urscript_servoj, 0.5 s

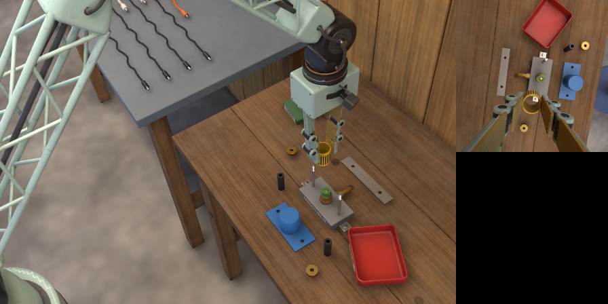R joints 0 38 100 0 43 -91, 812 -4 166, -1 0 -100, -100 -1 1, 39. Torso joints 161. Camera 313 -652 1140, 24 60 -76, 86 -50 -12
servoj([0.0034, 0.6650, 1.7400, -0.0073, 0.7458, -1.5822])
rq_move(199)
set_torso([0.161])

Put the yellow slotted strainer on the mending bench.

servoj([-0.0834, 0.7820, 1.6724, 0.0014, 0.6897, -1.5034])
rq_move(210)
